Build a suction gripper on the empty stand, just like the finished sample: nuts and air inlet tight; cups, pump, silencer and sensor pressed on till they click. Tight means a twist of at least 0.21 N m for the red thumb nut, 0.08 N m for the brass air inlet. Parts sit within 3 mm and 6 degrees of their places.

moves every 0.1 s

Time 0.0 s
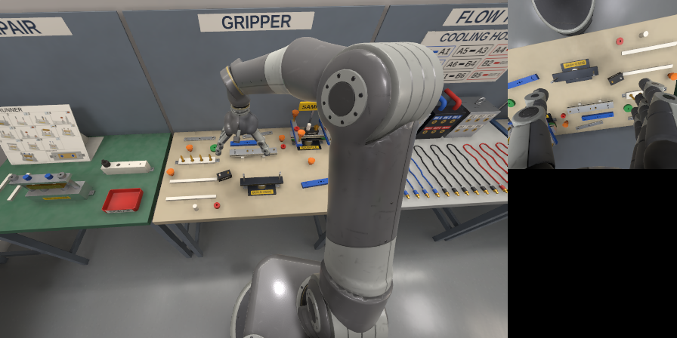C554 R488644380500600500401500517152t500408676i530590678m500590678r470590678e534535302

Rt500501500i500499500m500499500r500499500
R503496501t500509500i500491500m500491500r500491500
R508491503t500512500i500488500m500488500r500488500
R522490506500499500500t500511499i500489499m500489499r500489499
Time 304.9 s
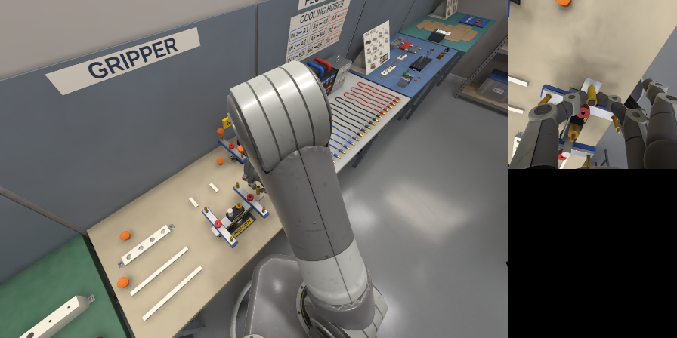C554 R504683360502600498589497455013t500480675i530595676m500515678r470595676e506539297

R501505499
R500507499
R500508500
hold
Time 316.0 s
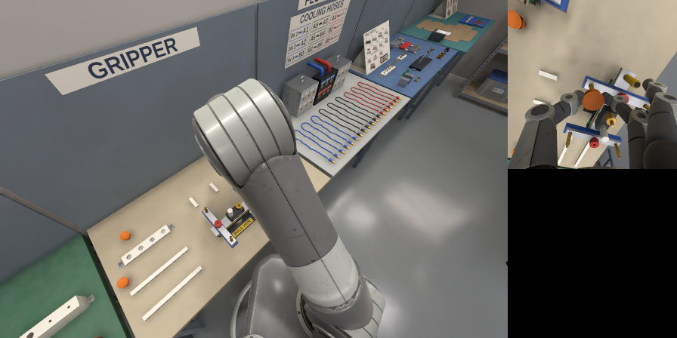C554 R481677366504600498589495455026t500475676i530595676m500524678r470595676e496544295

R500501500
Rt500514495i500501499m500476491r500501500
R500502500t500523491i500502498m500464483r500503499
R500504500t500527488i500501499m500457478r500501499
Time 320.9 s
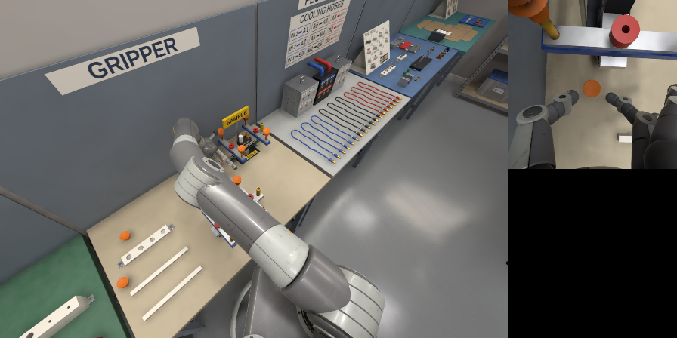C554 R450702415528593525569500427048t500463676i530625657m500535678r470619662e468601314

Rr500504497
Rr500503497
R502504501
R503510503
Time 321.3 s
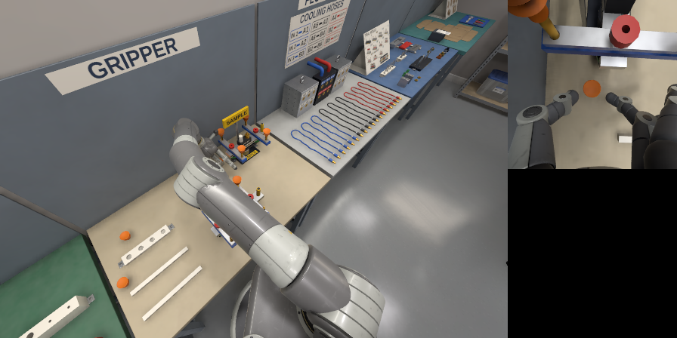C554 R450703415527593526569500427048t500463676i530625657m500535678r470624657e468601314

R505515504
R505516505
R505514504
R504511503
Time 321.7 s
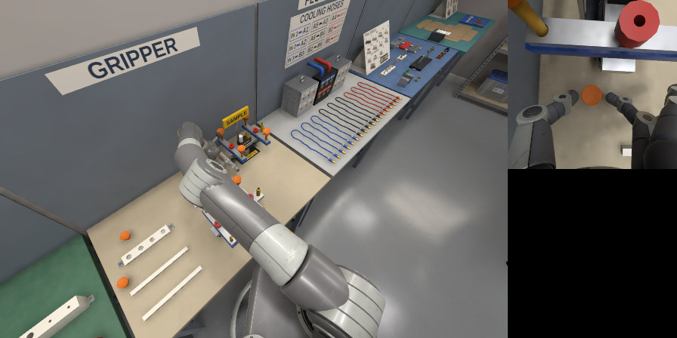C554 R453710417528593526569500427048t500463676i530625657m500535678r470625657e469606316

R502506502
hold
hold
R500500499
hold
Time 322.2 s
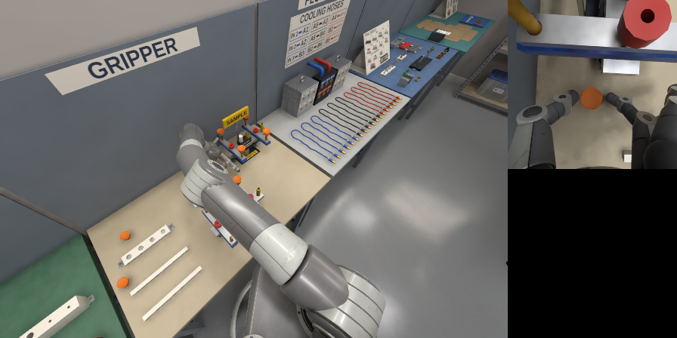C554 R453711418527593526569500427048t500463676i530625657m500535678r470625657e470607317

Rt500505500m500495500
hold
Rm500495500
Rt500505500m500495500
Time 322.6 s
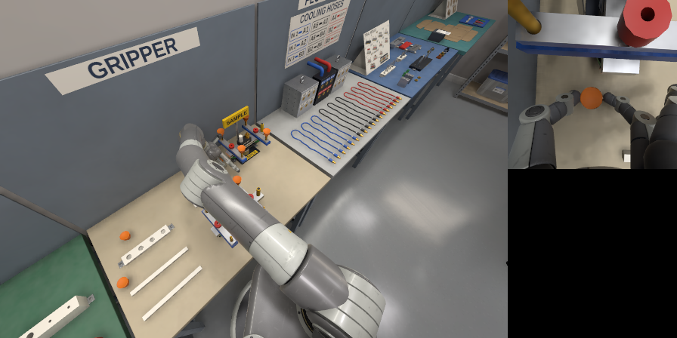C554 R453711418527593526569500427040t500467676i530625657m500530678r470625657e469607317

Rt500504500m500495500
Rt500504500m500495500
Rt500504500m500495500
Rt500499500m500499500
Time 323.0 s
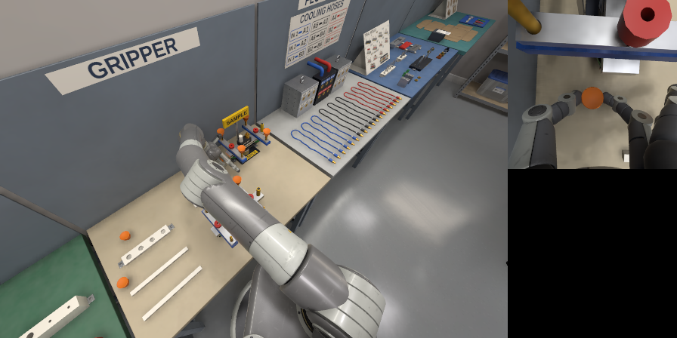C554 R453711418527593526569500427031t500471676i530625657m500526678r470625657e469607317

Rt500503499i500498502m500494498r500498502
Rt500508498i500494505m500487496r500493506
Rt500512497i500493506m500483494r500493506
Ri500493506r500492506
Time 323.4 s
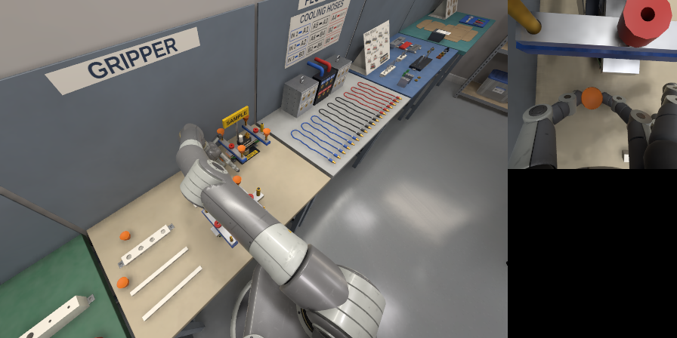C554 R453711418527593526569500427027t500473675i530619662m500523677r470619662e470607317

R499496499t500512496i500492506m500484494r500492506
R497491498i500492506m500484495r500492506
R495482495i500492506r500492505
R493473491500498500500t500510497i500492505r500492505
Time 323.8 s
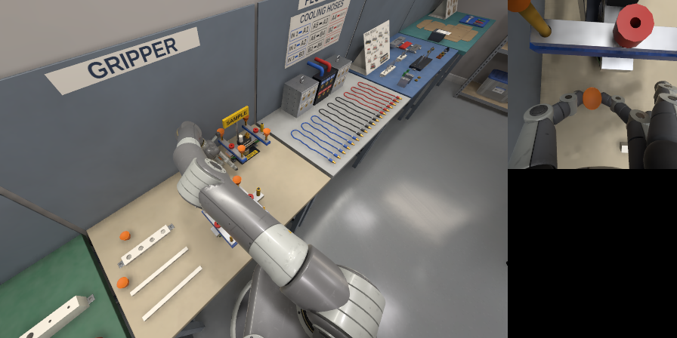C554 R452707416527593526569500427023t500474675i530612668m500521677r470611668e469604315

R491464485500496500500r500492505
R490457478499495499500i500497502r500492505
R489454471499493499500i500496502r500492505
R491455464499492499500
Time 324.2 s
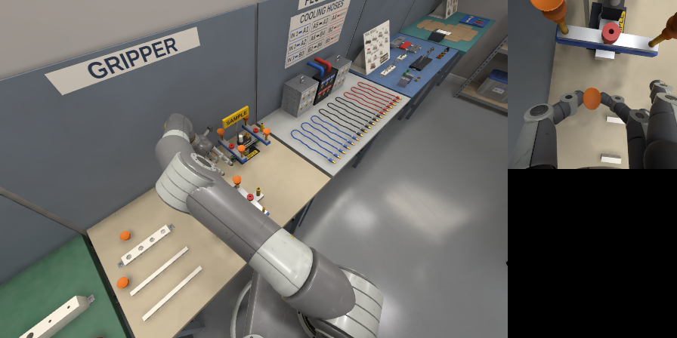C554 R447690407525593528575500434022t500475675i530605672m500520677r470601674e466587305

R494460457499491499500
R497465452499491499500i500497502r500499500
R499471448499491498500i500496502r500500499
R501476445499490498500e512458457
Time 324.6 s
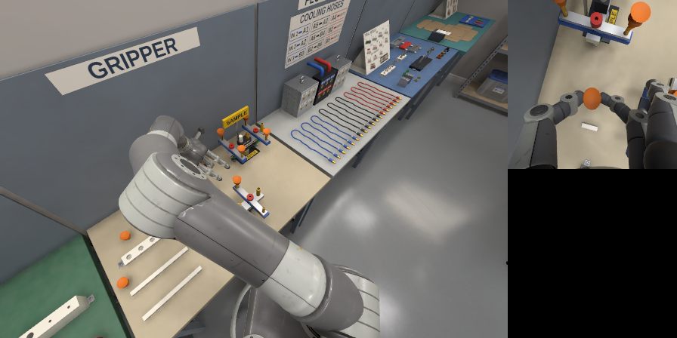C554 R445673384521593531585499447022t500475675i530599675m500520677r470597675e468566286

R503482443499490498500i500499500r500498501e516460458
R505486442499490498500i500499500r500497501
R506490441499491498500
R507493441499492498500i500497501
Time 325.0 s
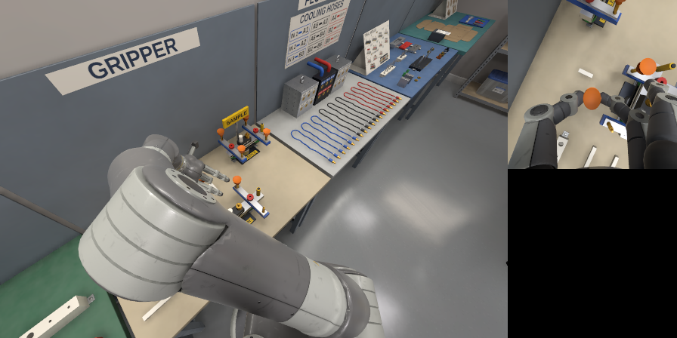C554 R447668359517593534592497460022t500475675i530597675m500520677r470595676e476549267

R508496442499492498500
R509499446500493499500
R507505457500495499500
R504512474499497499500
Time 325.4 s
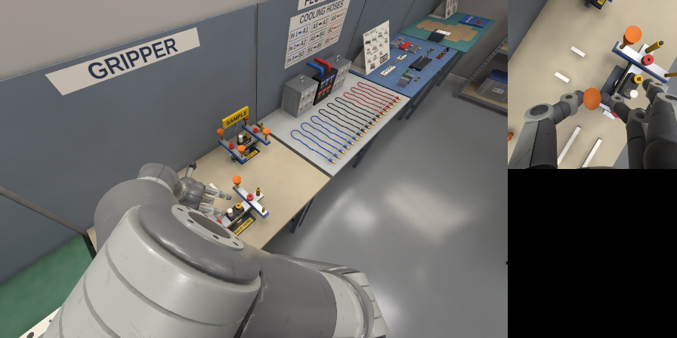C554 R450669338514592535595497469022t500475675i530595676m500520677r470595676e484541253

R501514489499498499500t500510497i500499500m500486495
R500511497
R501506499
hold
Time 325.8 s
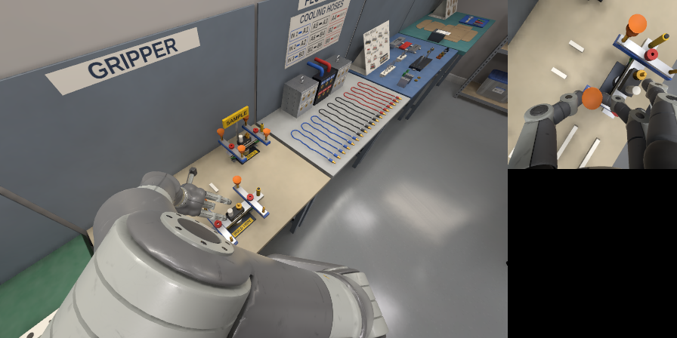C554 R450673336515592535595496471023t500475675i530594676m500521677r470595676e483542252

hold
hold
R499501500
R499502500500500499500
R499505500
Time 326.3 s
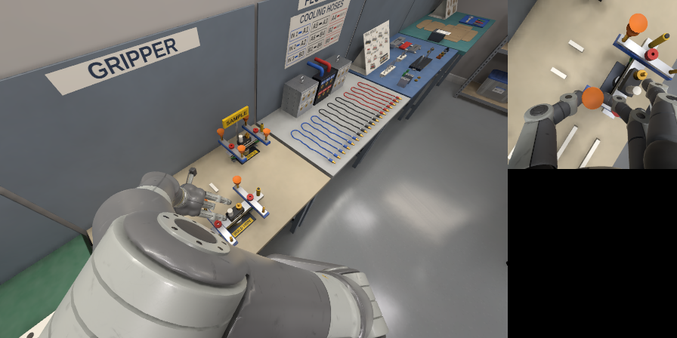C554 R450673336516592535595495470026t500474675i530594676m500524678r470595676e482543252

R500508499
R501509500
R501508500
R500505500
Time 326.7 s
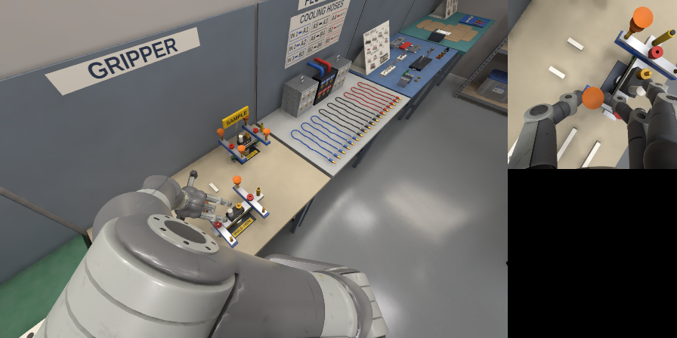C554 R450677336516592535595495471027t500474675i530594676m500524678r470595676e480545253

hold
hold
R500502500t500518493i500503499m500469487r500503499
R500503500t500527489m500457479
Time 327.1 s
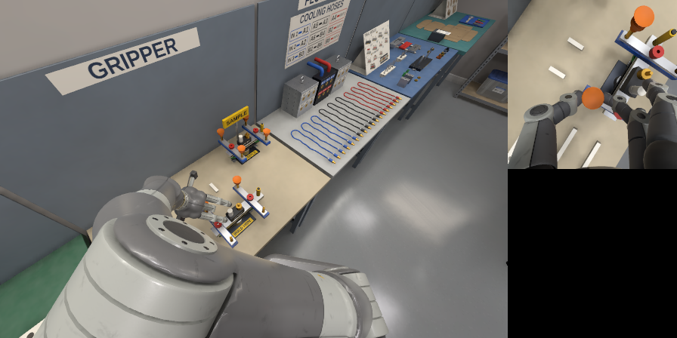C554 R450677336516592535595495471027t500474675i530596676m500524678r470596676e479545253

R500505500t500528488i500501500m500457478r500501500
R500506500
R500507500i500498501r500498501
R500508500
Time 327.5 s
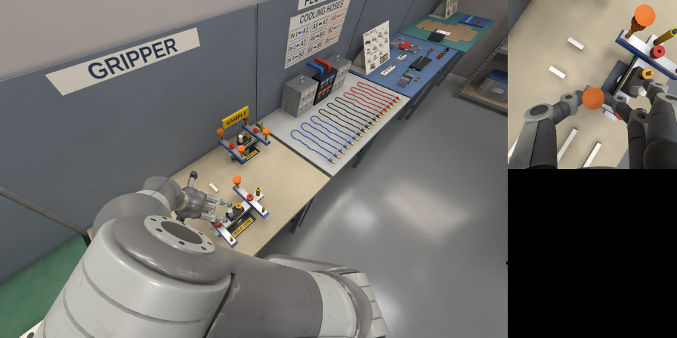C554 R450678336515592535595495470026t500475675i530596676m500524678r470596676e478545253

hold
hold
R501503500
R501500500
R500498500
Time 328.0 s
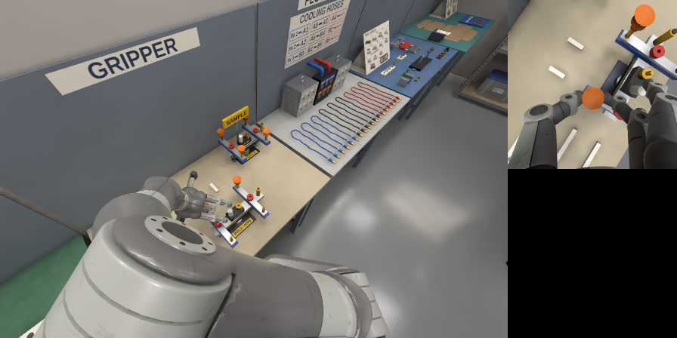C554 R450678336516592535595495471026t500475675i530595676m500524678r470596676e479545253

R500497500
hold
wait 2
Rt500514495m500477491
Rt500501500m500499500
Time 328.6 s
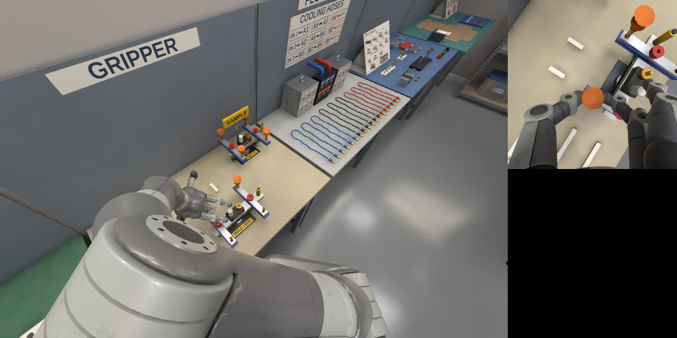C554 R450677336516592535595495470027t500474675i530595676m500524678r470596676e479545253

Rt500499500m500501500
Rt500498500m500502500
Rt500497499m500502499
Rt500492499i500508496m500507499r500508496
